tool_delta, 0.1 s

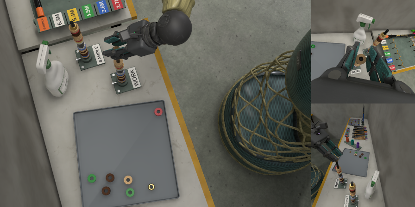R -95 1040 422, -71 71 5, 8 0 100, 29. Camera 1371, 2 97 24, 100 -2 0

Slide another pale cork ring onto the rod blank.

R480500523500500500472
